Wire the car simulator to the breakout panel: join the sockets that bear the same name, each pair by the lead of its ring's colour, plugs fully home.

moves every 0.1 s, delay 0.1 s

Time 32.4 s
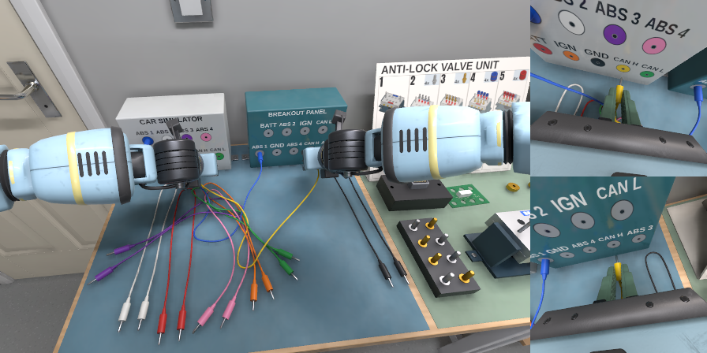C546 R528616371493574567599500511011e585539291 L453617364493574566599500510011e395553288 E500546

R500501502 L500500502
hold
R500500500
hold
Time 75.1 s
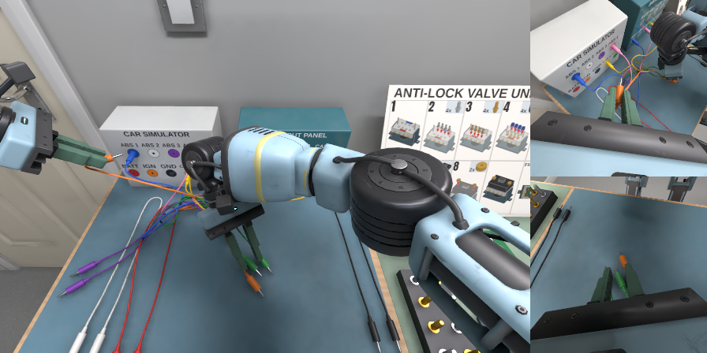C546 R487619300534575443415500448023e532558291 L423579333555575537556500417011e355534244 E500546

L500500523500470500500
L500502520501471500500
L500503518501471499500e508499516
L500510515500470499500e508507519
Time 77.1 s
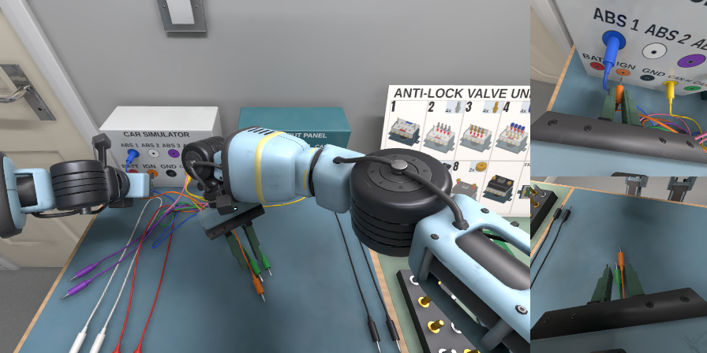C546 R487619300534575443415500448023e532559291 L423617349501575567600501499011e367547267 E500546

L500500504500500499500
L501501505
L501501506
L501500508
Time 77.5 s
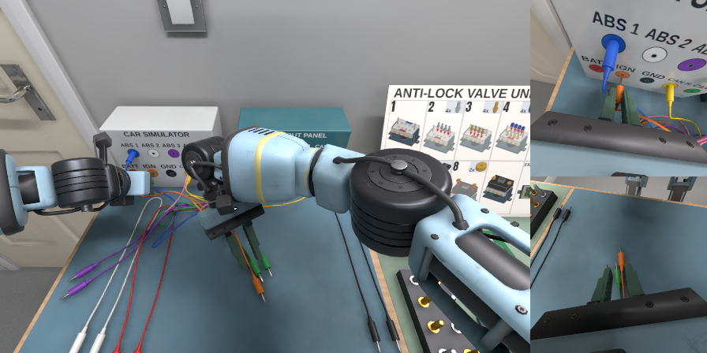C546 R487619300534575443415500448023e532559291 L423617351501575566600500499011e368547267 E500546

L500500509
L500500506
hold
hold
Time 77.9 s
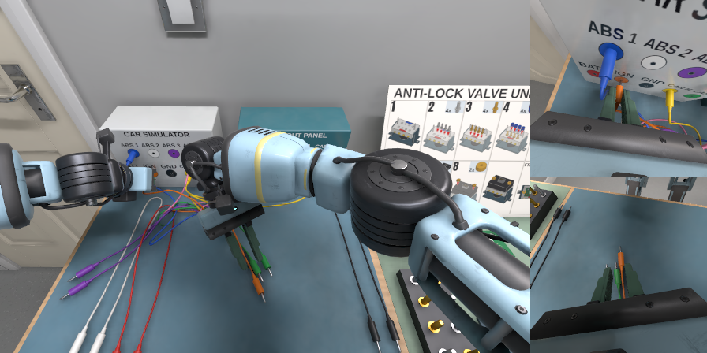C546 R487619300534575443415500448023e532559291 L423617353501575566600500499011e369548269 E500546

L500500506
L500500509
L500500513
L500500515
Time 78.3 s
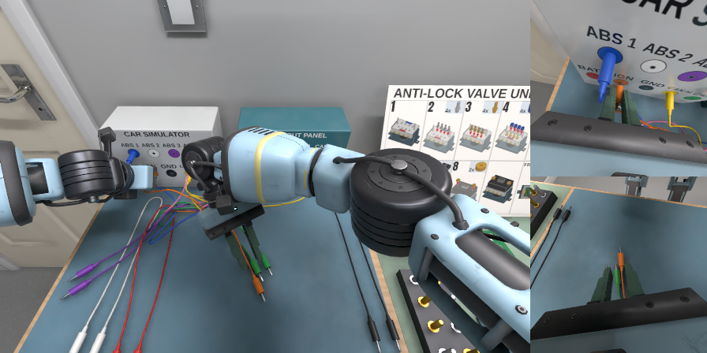C546 R487619300534575443415500448023e532559291 L423617355501575566600500499011e370548270 E500546

L500500516
L500500518
hold
hold
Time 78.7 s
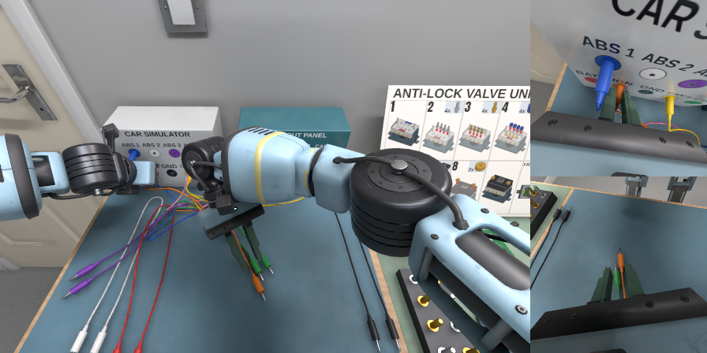C546 R487619301534575444415500448023e532559292 L424617358501576565600500499011e371548272 E500546

L499500510
L499500506e500498500
L500500502
L500500499
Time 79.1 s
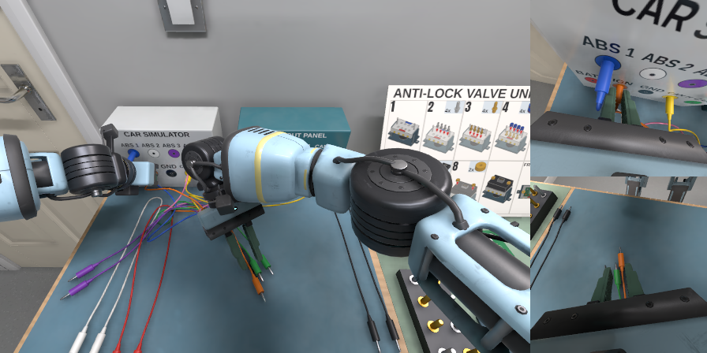C546 R487619300534575443415500448023e532559291 L423617357501576565600500499011e371547271 E500546

hold
hold
hold
L500499499
L500499499500500500512
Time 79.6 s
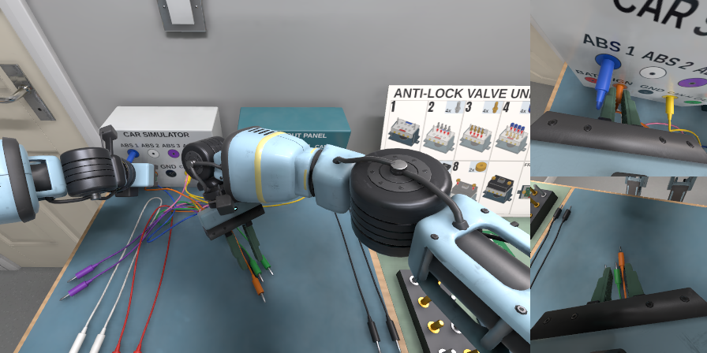C546 R487619300534575443415500448023e532559291 L423617356501575566600500499011e371547271 E500546

hold
hold
hold
R501501498499501500493
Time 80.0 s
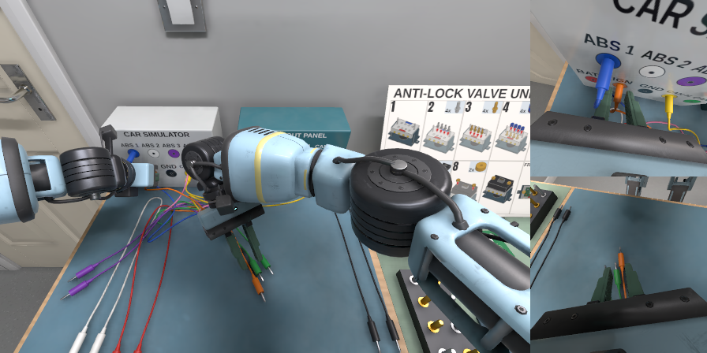C546 R487619300534575443415500448023e532559291 L423617356501575566600500499023e371547271 E500546

R502503494499503500500
R504506489500504500500
R506509485500506500500
R506512484500506500500
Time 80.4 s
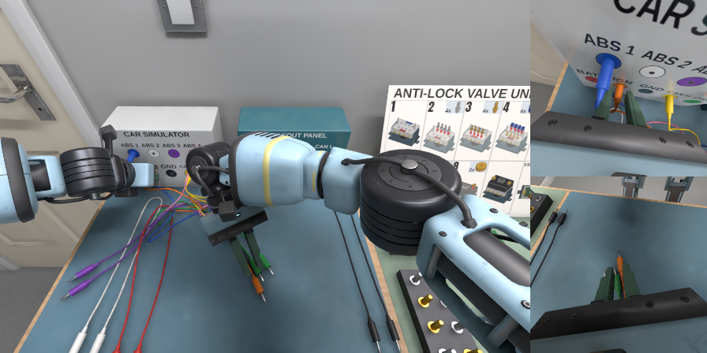C546 R489621296531574441412500453016e538560293 L423617356501575566600500499023e371547271 E500546

R505513487500505500500
R503511492500503500500
R501507497
R499503499
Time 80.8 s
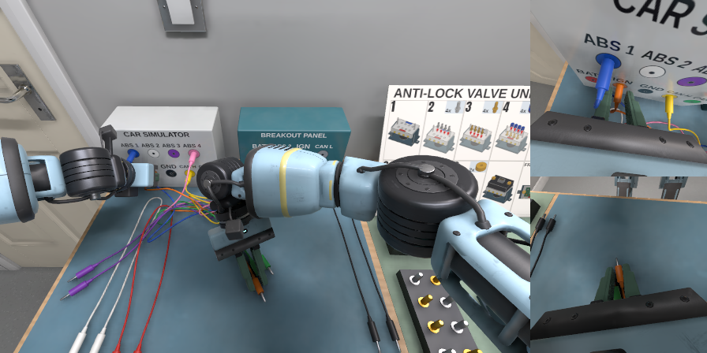C546 R490626292528575440409500458016e542563293 L423617356501575566600500499023e371547271 E500546

R496501499
R494501498
R494502497
R495505497
